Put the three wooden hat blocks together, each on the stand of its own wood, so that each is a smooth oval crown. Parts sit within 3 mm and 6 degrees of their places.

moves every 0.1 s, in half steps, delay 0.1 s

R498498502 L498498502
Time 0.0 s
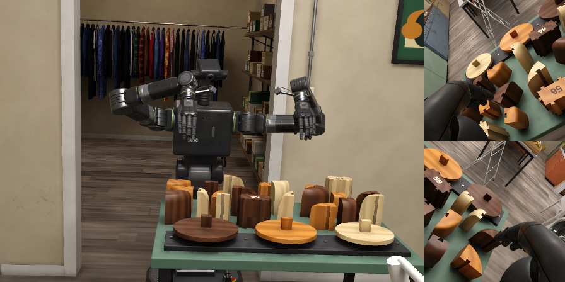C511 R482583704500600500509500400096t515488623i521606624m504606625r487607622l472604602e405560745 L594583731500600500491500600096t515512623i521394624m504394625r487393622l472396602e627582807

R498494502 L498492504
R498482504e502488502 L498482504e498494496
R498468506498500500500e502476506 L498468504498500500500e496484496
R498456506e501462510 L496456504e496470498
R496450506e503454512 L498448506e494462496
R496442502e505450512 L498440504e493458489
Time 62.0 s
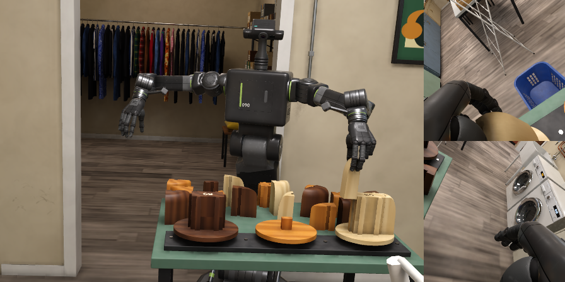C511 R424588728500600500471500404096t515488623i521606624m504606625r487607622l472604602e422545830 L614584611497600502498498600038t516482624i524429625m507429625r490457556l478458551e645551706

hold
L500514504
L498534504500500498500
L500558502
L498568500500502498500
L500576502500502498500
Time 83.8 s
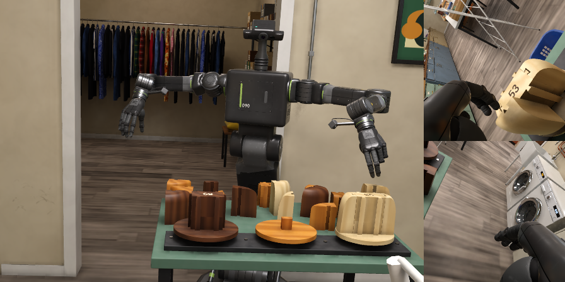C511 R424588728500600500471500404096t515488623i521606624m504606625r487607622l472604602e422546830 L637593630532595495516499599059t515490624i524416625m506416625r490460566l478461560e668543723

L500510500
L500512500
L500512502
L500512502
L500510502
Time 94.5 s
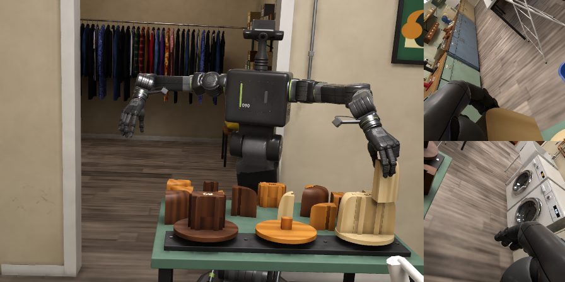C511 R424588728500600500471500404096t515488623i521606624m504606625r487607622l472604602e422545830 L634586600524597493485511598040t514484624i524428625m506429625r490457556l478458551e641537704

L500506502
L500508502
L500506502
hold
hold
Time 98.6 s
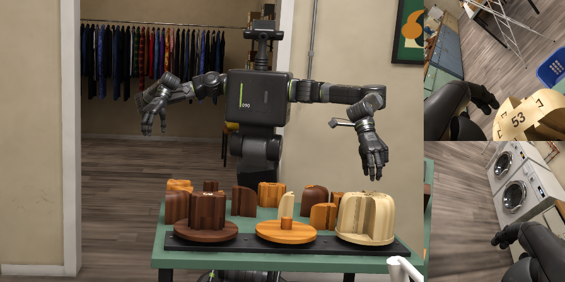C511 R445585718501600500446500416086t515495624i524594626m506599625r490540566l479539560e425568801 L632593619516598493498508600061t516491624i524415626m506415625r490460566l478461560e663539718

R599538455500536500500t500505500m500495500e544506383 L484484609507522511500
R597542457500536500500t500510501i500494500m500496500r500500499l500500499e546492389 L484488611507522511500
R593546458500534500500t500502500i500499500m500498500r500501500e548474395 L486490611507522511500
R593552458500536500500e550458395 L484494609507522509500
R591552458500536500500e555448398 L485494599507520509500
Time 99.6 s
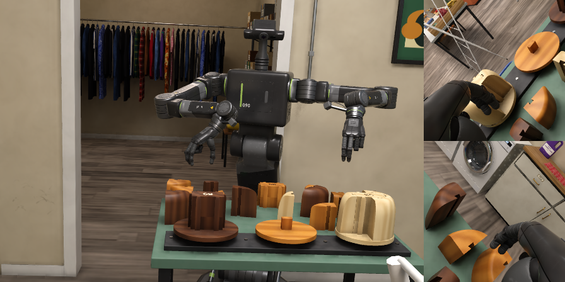C511 R493608696500600500407500464068t515505624i524588626m506589625r490541566l479539560e455562748 L625589665501600499529501596061t516491624i524415626m506415625r490460566l478461560e684541748

R533538484498514500500e544482469
R510526497e519490487
R500512502e504494496 L498498504
hold
hold
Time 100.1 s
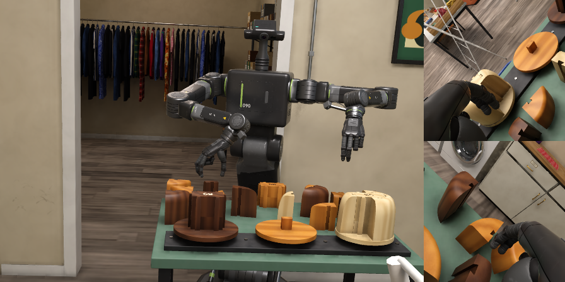C511 R504619691499600500403499477068t515505624i524588626m506589625r490540566l479539560e465559741 L625589666501600500529500596061t516491624i524415626m506415625r490460566l478461560e684541748

hold
hold
hold
R498498504 L498496504
hold
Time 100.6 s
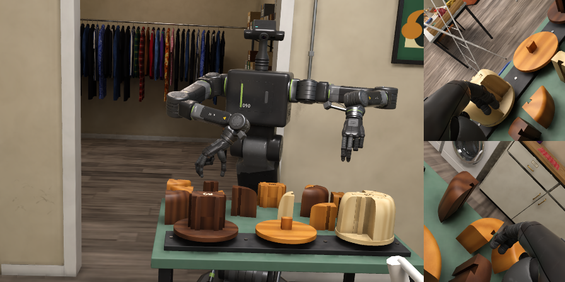C511 R504619691500600500403500477068t515505624i524588626m506589625r490540566l479539560e465559741 L625589666501600500529500596061t516491624i524415626m506415625r490460566l478461560e684542748

L496496504
R498498504
hold
hold
R498516502e504500498
R498534502t500503500i500498500m500497500e506496496
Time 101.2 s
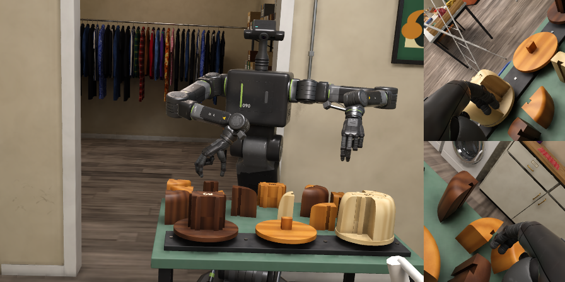C511 R504619691500600500403500477068t515505624i524588626m506589625r490540566l479539560e464559741 L624589666501600500529500596061t516491624i524415626m506415625r490460566l478461560e684542748

R498546502t500505500i500496500m500495500e508502497
R498546502t500505500i500496500
R498538502t500505500i500496500m500495500
R500526504t500505500i500495500m500495500
R500510502m500495500
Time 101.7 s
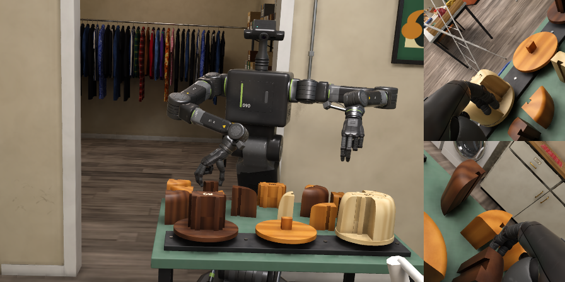C511 R503629691500600500403500477059t515510624i524584626m506584625r490540566l479539560e466561741 L624589666501600500529500596061t516491624i524415626m506415625r490460566l478461560e684541748

Rt500504500i500495500m500495500
R498498502t500504500i500495500m500495500
Rt500504500i500495500m500495500
Rt500499500i500495500m501500500
Rt500507499m500496499l500500499
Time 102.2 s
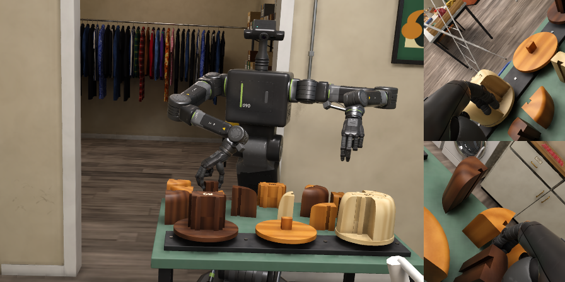C511 R503631691500600500403500477047t515515624i524577626m506577626r490540566l479539560e466562741 L624589666501600500529500596061t516491624i524415626m506415625r490460566l478461560e684541748

Rt501525495i499489498m500489497r500500498l501500498
Rt503540488i498482496m499481494r500500497l501500497
Rt504543485i498479494m499479492
Rt504544485i498477494m499477492r500500497l501500497
Rr500500497
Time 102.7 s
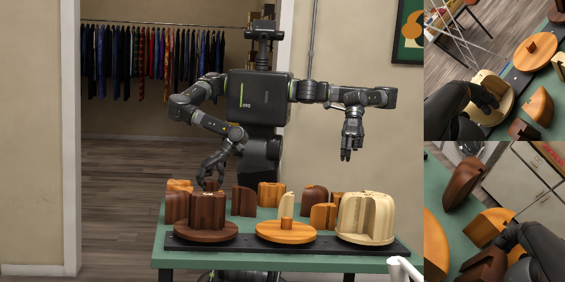C511 R504631691500600500403500477043t515517624i524575625m506576625r490540563l479539557e466562741 L624589666501600500529500596061t516491624i524415626m506415625r490460566l478461560e684541748

R498484502t504544484l501500497
R496462504r500500497
R492430503l500500498e486450495
R483404507500498500500r500500497l500501498e478410494
R471390512e472382500 L500496504
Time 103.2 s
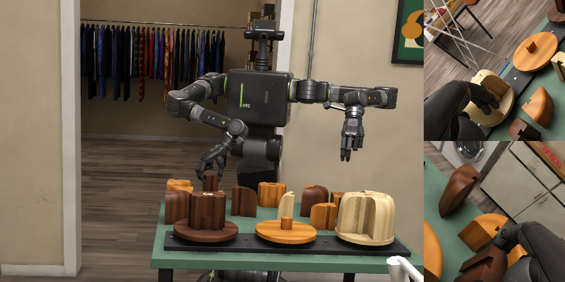C511 R503622691500600500403500477043t515517624i524575625m506575625r491539559l479539554e465558741 L624589666501600500529500596061t516491624i524415626m506415625r490460566l478461560e684541748

R457392519500498500500e465368516
R442398524502496500500t505544484r499501499l500501499e454382533
R428408527502494500500e442412548
R418422532502494500500e434444559
R409432536502494500500r500502499l500501499e429458569
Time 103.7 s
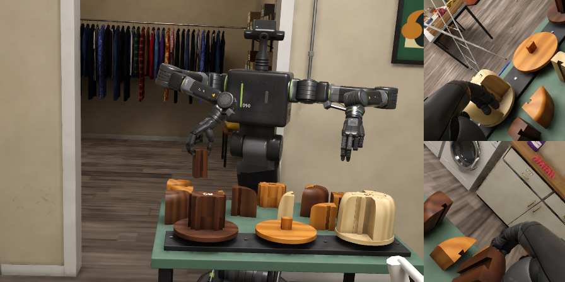C511 R490597696500600500404500473043t515517624i525575625m506575625r490540557l479541552e454531746 L625589666501600500529500596061t516491624i524415626m506415625r490460566l478461560e684542748

R403444537502494500500e428470577
R399452539500492500500e430478585
R395462541500492500500e433488592
R395470541500492500500i497477494r499501499e439494594
R391476540502494500500
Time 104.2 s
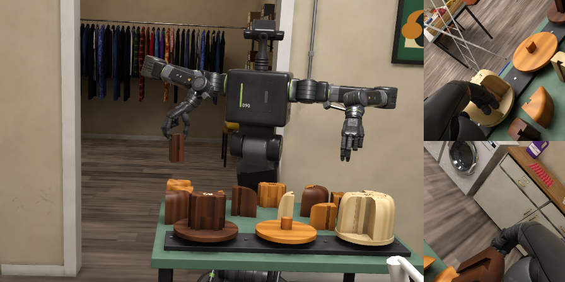C511 R468586704500600500405500468043t515517624i525575625m506575625r490542556l478541551e436524767 L624589666501600500529500596061t516491624i524415626m506415625r490460566l478461560e684541748

R391482542502494502500
R391488540500492502500
R391492542500492500500
R391494542500492500500
R391496542500492500500
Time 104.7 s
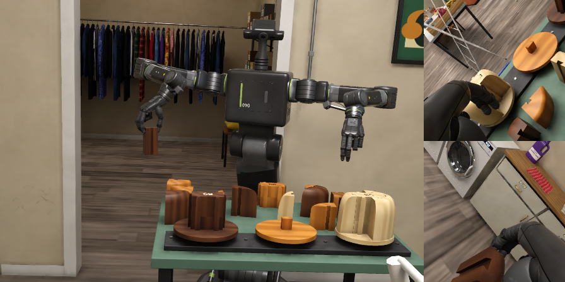C511 R438582715500600501408500461043t515517624i524575625m506575625r489543556l478542551e424527791 L624589666501600500529500596061t516491624i524415626m506415625r490460566l478461560e684541749

R391498540500492502500
R391498540500492502500
R391498540500492502500
R391498540500492500500
R391500540500492500500
